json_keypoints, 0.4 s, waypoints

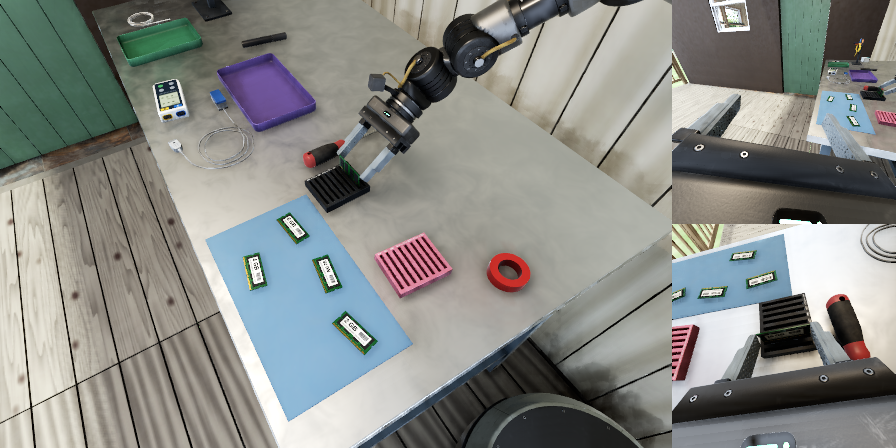R 606 -468 48, 61 52 -61, 65 -76 0, 69. L 511 231 232, 83 -55 -7, -55 -79 -26, 110. Camera 563 71 581, 9 -59 -80, -99 -12 -3
{"right": {"points": [533.8, -530.4, 120.9, 577.6, -434.7, 48.1, 635.2, -502.1, 48.2]}, "left": {"points": [410.9, 296.8, 240.1, 474.9, 179.0, 214.5, 546.2, 282.1, 248.8]}}

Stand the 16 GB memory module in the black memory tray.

{"right": {"points": [532.7, -531.0, 112.1, 580.2, -438.3, 40.0, 632.9, -500.1, 40.9]}, "left": {"points": [410.9, 296.6, 240.0, 474.9, 178.8, 214.4, 546.3, 281.9, 248.8]}}
